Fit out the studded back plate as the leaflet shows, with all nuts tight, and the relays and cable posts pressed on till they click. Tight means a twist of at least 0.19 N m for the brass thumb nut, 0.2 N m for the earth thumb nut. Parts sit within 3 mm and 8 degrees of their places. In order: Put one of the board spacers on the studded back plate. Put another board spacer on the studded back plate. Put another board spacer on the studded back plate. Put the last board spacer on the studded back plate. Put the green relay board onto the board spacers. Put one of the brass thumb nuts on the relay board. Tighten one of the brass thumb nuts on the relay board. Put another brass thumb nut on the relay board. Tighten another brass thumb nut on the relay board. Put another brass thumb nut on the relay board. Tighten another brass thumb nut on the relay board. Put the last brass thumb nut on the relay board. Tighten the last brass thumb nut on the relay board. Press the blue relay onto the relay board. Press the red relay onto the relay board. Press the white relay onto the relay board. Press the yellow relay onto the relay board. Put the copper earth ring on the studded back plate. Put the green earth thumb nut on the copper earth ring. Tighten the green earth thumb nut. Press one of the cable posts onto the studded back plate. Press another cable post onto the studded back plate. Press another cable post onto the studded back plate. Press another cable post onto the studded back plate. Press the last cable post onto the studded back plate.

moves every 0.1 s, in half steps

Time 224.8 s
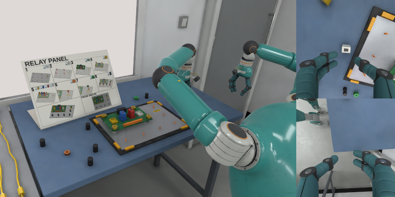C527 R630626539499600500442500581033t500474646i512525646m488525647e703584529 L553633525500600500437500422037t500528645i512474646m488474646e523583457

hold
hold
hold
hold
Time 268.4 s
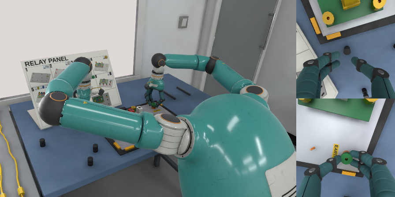C527 R520647524500600499428501570017t500483645i512518646m488516646e592595546 L444641470500600500529500404025t500522646i512480646m488480647e445586395

R497500500500610500500e499488498
R496500501500610500500
R496500501500610500500
R496500501500610500500
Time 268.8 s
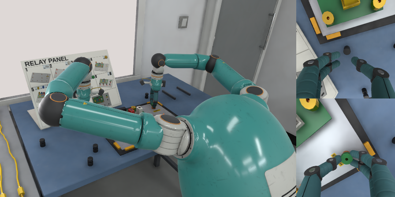C527 R520647524500600500493500600017t500483645i512518646m488516646e592593546 L444641470500600500529500404025t500522646i512480646m488480647e445586395

R496500501500610500500e498486497
R497500502500602500500t500517493i500486495m500488496
R497498502498564501500t500506498i500495499m500496499
Rt500499500i500501500m500501500
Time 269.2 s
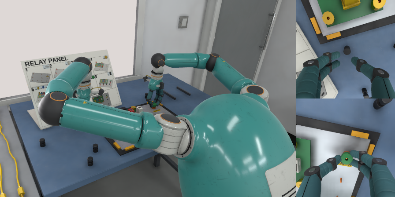C527 R520647524500600500564500577017t500483645i512518646m488517646e592591545 L444641470500600500529500404025t500522646i512480646m488480647e445586395

Rt500498500i500502500m500502500
R498498501500500500500t500497500i500503500m500503500
Rt500497500i500503500
Rm500502500
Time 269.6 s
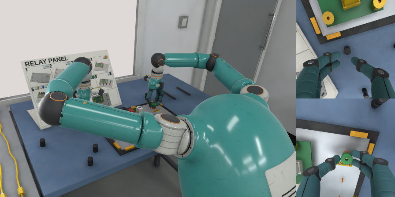C527 R519647524500600499568501574024t500479646i512521646m488520646e592591545 L444641470500600500529500404025t500522646i512480646m488480647e445586395

Ri500500499
Rt500499500i500499500
R500498500t500498500i500500501m500501500
Ri500501501
Rm500501500
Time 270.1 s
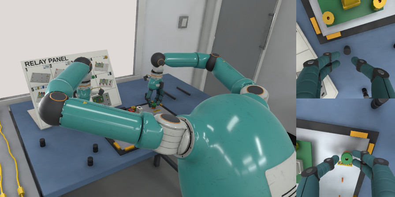C527 R519646524500600499567501574028t500477646i512522647m488522646e592591545 L444641470500600500529500404025t500522646i512480646m488480647e445586395

R500498500500492500500
R502498499500454500500m500501500
R502498499500414500500
R502498499501396502500e501506502
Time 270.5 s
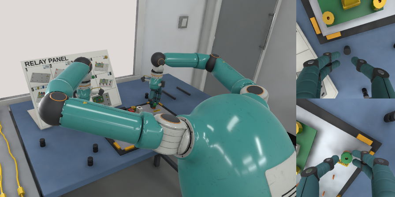C527 R520646524500600499539501592029t500476646i512522647m488523647e592592546 L444641470500600500529500404025t500522646i512480646m488480647e445586395

R502498499501392502500
R503498500502392499500
R503500500500392500500e501506502
R501498502500390500500 Le502494499
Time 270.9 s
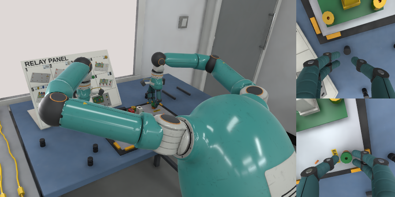C527 R520646524500600499459501591029t500476646i512522647m488523647e592593546 L444641470500600500529500404025t500522646i512480646m488480647e445586395

R501496502501392502500
R500498500501392502500
R501504502500392500500
R500500503500392500500e497504500
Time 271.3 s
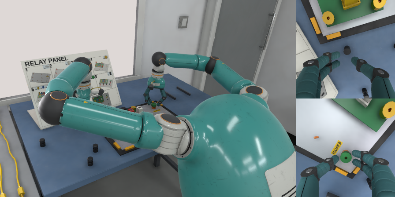C527 R520645524500600499403500522029t500476646i512522647m488523647e592595546 L444641470500600500529500404025t500522646i512480646m488480647e445585395

R500500503500392500500
R500498500500390500500
R500500500501392502500
R498500501501392502500e497502500
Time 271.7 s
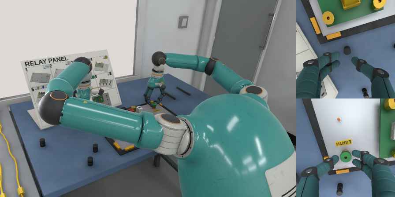C527 R520645524500600499418499443029t500476646i512522647m488523647e592597546 L444641470500600500529500404025t500522646i512480646m488480647e445585395

R500502503502392499500
R498500501500392500500
R498500501500392500500e500504500
R498502501501392502500
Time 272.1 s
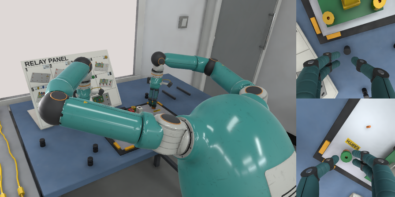C527 R520645525500600499475499403029t500476646i512522647m488523647e591598546 L444641470500600500529500404025t500522646i512480646m488480647e445585395

R497502500501392502500
R499502498500392500500e497504500
R498502501500392500500
R498502501501392502500
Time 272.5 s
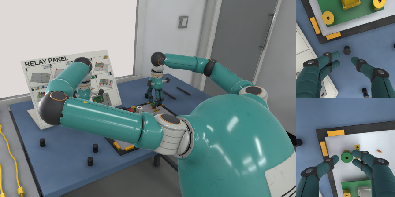C527 R519646525500600499563499422029t500476646i512522647m488523647e591599546 L444641470500600500529500404025t500522646i512480646m488480647e445585395

R499502498501392502500t500505500i500495500m500496500e500502500
R500502497500390500500i500494500m500495500
R499502498500398500500t500505500
R499504498500438500500t500505500i500494500m500495500
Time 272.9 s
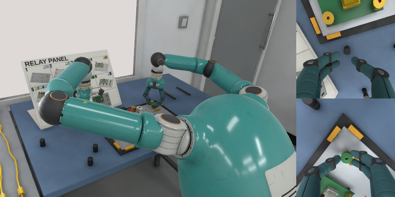C527 R519646524500600499599500487021t500481646i512519647m488520647e590600546 L444641470500600500529500404025t500522646i512480646m488480647e445585395

R500504500t500504498i500496498m500497499
R500504500501496502500t500513495i500488496m500490497
Rt500521490i500482492m500484493
Rt500523489i500480492m500482493
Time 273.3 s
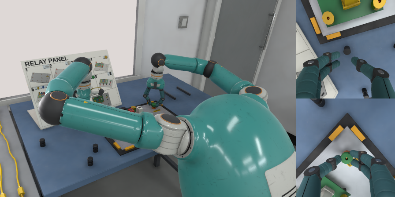C527 R519646524500600500600500491018t500482645i512517647m488518646e591600546 L444641470500600500529500404025t500522646i512480646m488480647e445585395

Rt500523489i500480492m500482493
R498500501500508500500
R498500501499546498500m500482493
R498500501500586500500i500482493e503492500
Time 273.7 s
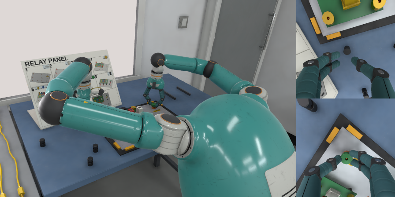C527 R519647524500600499595499467017t500483645i512516646m488518646e590601546 L444641470500600500529500404025t500522646i512480646m488480647e445585395

R500500500500606500500
R500500500500610500500
R500500500500608500500
R500500500500608500500e503494500
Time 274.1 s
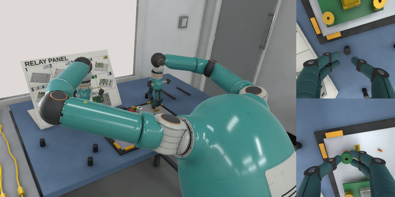C527 R520647525500600500550500413017t500483645i512516646m488518646e591600546 L444641470500600500529500404025t500522646i512480646m488480647e445585395

R500500500500608500500
R500500500500608500500
R499500498498610501500e500494500
R499500498498608501500
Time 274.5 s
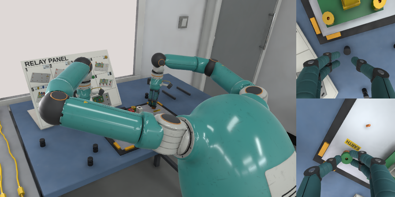C527 R520647525500600499460499408017t500483645i512516646m488518646e592598546 L444641470500600500529500404025t500522646i512480646m488480647e445585395

R499500498500608500500
R499500498500608500500
R497500500500610500500e499488498
R497500500500610500500
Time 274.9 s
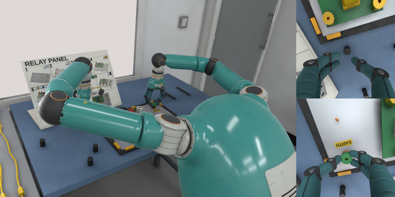C527 R520647524500600500410500457017t500483645i512516646m488518646e592597546 L444640470500600500529500404025t500522646i512480646m488480647e445585395

R497500500500608500500
R497500500498608501500
R497500500498608501500
R497500500500608500500e499490498
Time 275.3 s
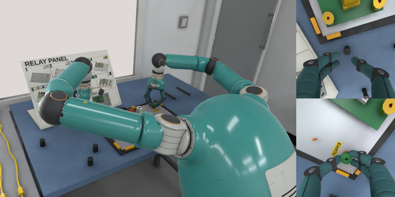C527 R520647524500600499411500546017t500483645i512516646m488518646e592597546 L444641470500600500529500404025t500522646i512480646m488480647e445585395

R496500501500610500500
R496500501500610500500
R496500501500608500500e499490498
R496500501500608500500
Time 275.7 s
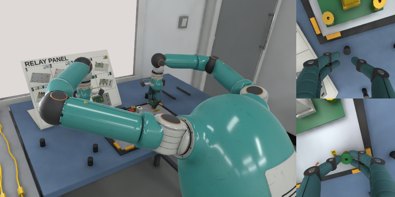C527 R520647524500600500474500597017t500483645i512516646m488518646e592594546 L444641470500600500529500404025t500522646i512480646m488480647e445585395

R497500502500610500500
R497500502498608501500
R498500501498608501500e502488499
R498498501500602500500t500517493i500487495m500486495
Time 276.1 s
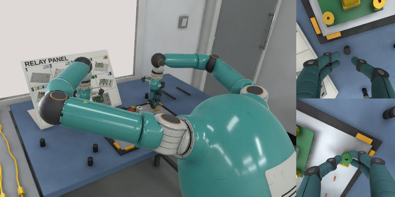C527 R520647524500600500553500585017t500483645i512516646m488518646e592593546 L444640470500600500529500404025t500522646i512480646m488480647e445585395

R498498501500564500500t500506498i500495499m500495499
Rt500499500i500501500m500501500
Rt500498500i500502500m500502500
R500496500500498500500t500497500i500503500m500503500
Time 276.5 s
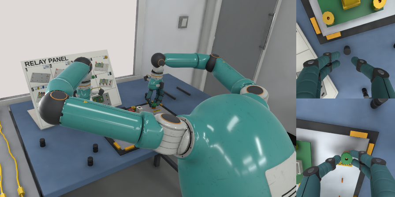C527 R519647524500600500567501574022t500480645i512518647m488520646e592592546 L444641470500600500529500404025t500522646i512480646m488480647e445585395

R500496500500486500500t500497500i500503500m500503500
R500498500500472500500
R500500500500464500500t500498500i500503500m500501500
R500500500500464500500
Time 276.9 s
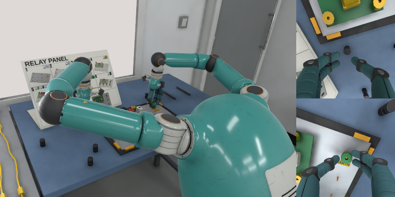C527 R519646524499600500550501586027t500478645i512521647m488522647e592592546 L444641470500600500529500404025t500522646i512480646m488480647e445585395

R502500499500464500500t500499500i500502500
R502500499500460500500t500499500
R500500500500436500500t500499500
R500498500500408500500i500501500e500500500
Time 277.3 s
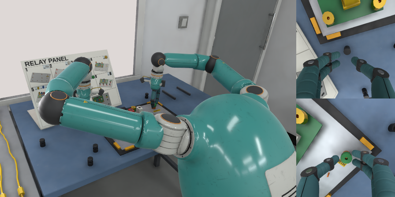C527 R520646524500600499510501599029t500477645i512522647m488522647e592594546 L444641470500600500529500404025t500522646i512480646m488480647e445585395

R502498499500396500500
R503496500501394502500m500501500
R501498502501394502500
R501498502500394500500e500500500
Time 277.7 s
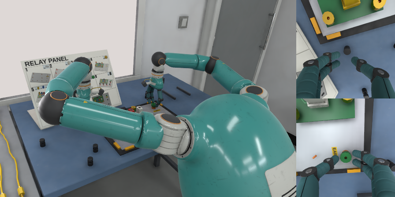C527 R520645524500600499435500576030t500476645i512523647m488523647e592595546 L444641470500600500529500404025t500522646i512480646m488480647e445585395

R500500500500394500500
R500500500501394502500
R501500502501392502500
R501500502502392499500
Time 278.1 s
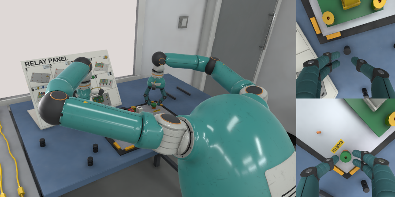C527 R520645524500600499400500506030t500476645i512523647m488523647e592596546 L444641470500600500529500404025t500522646i512480646m488480647e445585395

R498500501502394499500e500502500
R498500501500394500500
R500500503500394500500
R498502501500394500500
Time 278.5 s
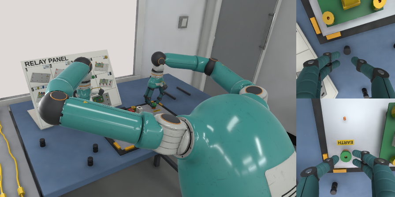C527 R520645525500600499427500432030t500476645i512523647m488523647e591597546 L444641470500600500529500404025t500522646i512480646m488480647e445585395

R498500501501394502500e500500500
R500498500501394502500
R500500500500394500500
R498502501500394500500
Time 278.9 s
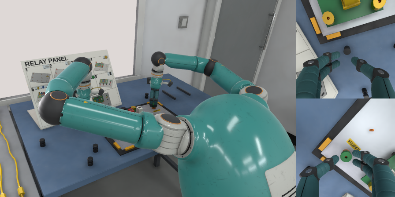C527 R520645525500600499499499400030t500476645i512523647m488523647e591598546 L444641470500600500529500404025t500522646i512480646m488480647e445585395

R498502501500394500500e497504500
R499504498500394500500
R499502498501392502500
R499502498501392502500t500504500i500495500m500496500e500500500
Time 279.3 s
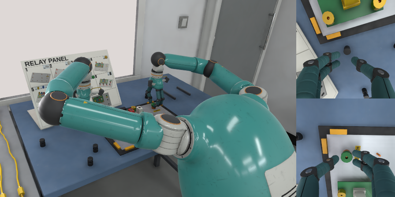C527 R519646525500600499572500430030t500476645i512523647m488523647e591600546 L444641470500600500529500404025t500522646i512480646m488480647e445585395

R499502498500394500500i500494500m500495500
R499502498500402500500t500504500m500495500
R500504500500438500500t500504500i500499500m500495500
R498504501t500504500i500499499m500495500
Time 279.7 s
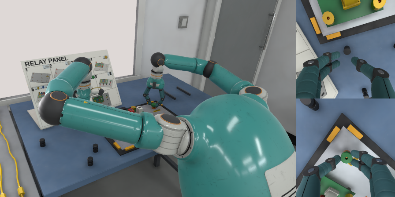C527 R519646524500600499598500481021t500481645i512520647m488518647e590601546 L444641470500600500529500404025t500522646i512480646m488480647e445585395

Rt500504500m500500499
R500502500501500502500t500504498i500493498m500496498
Rt500512495i500486496m500488496
Rt500519491i500481493m500482494
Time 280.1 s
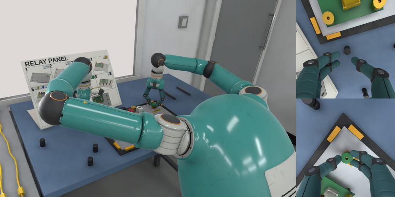C527 R519647524500600500598500481017t500483645i512518647m488517646e591601546 L444641470500600500529500404025t500522646i512480646m488480647e445585395

R500502500500508500500t500515493i500486495m500486495
R498502501499546498500t500516493i500485495m500486495
R500500503499584498500t500515494i500487496m500488496e503494500
R500500503500602500500t500517493i500485495m500486495
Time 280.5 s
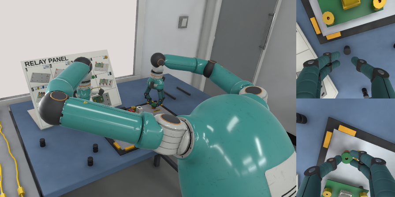C527 R519647524500600499586499450016t500483645i512517646m488516646e591600546 L444641470500600500529500404025t500522646i512480646m488480647e445585395

R501500502500606500500t500516493i500486495
R500500500500608500500t500517492i500485494
R500500500500606500500t500520491i500483494m500484494e503492500
R500500500500606500500t500522489i500481492m500482492
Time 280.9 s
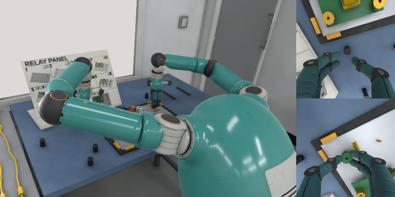C527 R520647525500600500513500401016t500483645i512517647m488516646e591599546 L444641470500600500529500404025t500522646i512480646m488480647e445585395

R500500500500606500500m500482493
R500500500500606500500
R499500498500606500500i500482493e503492500
R499500498500606500500
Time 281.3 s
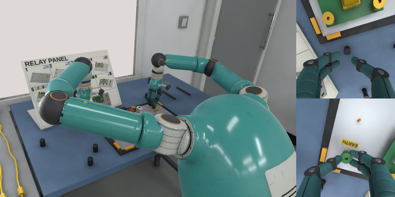C527 R520647525500600500438500422016t500483645i512517646m488516646e592598546 L444641470500600500529500404025t500522646i512480646m488480647e445585395

R499500498500606500500
R499500498498606501500
R499500498498606501500e503494500
R499500498499606498500
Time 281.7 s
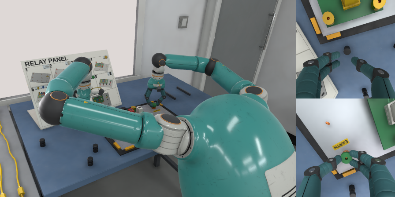C527 R520647524500600500400500491016t500483645i512516646m488516646e592598546 L444640470500600500529500404025t500522646i512480646m488480647e445585395

R496500498499608498500
R496500498500606500500
R496500498500606500500e499490498
R496500498500606500500
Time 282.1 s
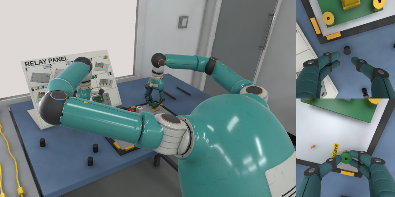C527 R520647524501600499425501566016t500483645i512516646m488515646e592596546 L444640470500600500529500404025t500522646i512480646m488480647e445585395

R497500500500606500500
R497500500500606500500
R496500501500606500500e499488498
R496500501500608500500
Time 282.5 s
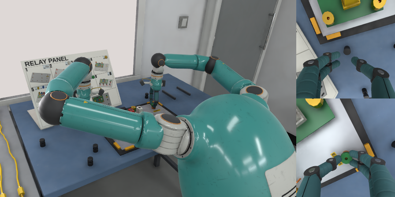C527 R520647524500600500496500600016t500483645i512516646m488516646e592595546 L444641470500600500529500404025t500522646i512480646m488480647e445585395

R496500501500608500500
R496500501500606500500
R496498501500598500500t500517492i500487495m500487495
R496498501500562500500t500506498i500496499m500495499
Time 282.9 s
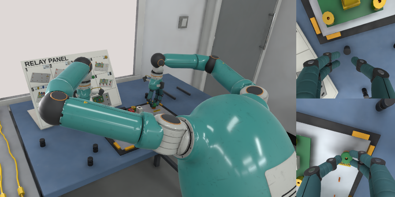C527 R520647524501600499564500577016t500483645i512516646m488516646e591594546 L444641470500600500529500404025t500522646i512480646m488480647e445585395

Rt500499500i500501500m500501500
R498496501t500498500i500502500m500502500
Rt500497500i500503500m500502500
R498498501501484502500t500496500i500503500m500503500
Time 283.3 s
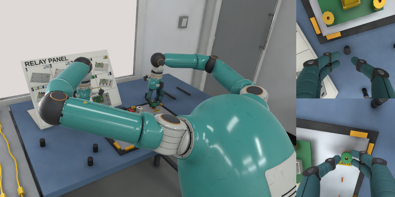C527 R520646524500600500566500575022t500480645i512520647m488519647e591594546 L444641470500600500529500404025t500522646i512480646m488480647e445585395

R500498500501470502500e503496500
R500498500500464500500t500499500m500502499
R500498500500464500500
R500500500500464500500
